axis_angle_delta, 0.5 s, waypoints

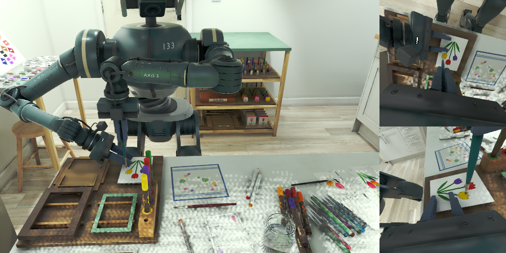R 274 -83 39, 0 83 -56, 100 0 0, 30. L 325 -82 159, 0 0 -100, -1 100 0, 7. Base. Camera 1084 92 601, -88 4 -48, 4 100 0

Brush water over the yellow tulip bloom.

right position: 0.0 -0.1 -0.4; rotation: -0.87 0.49 0.00 0.8
left position: 0.2 0.0 -0.7; gripper: 0.0
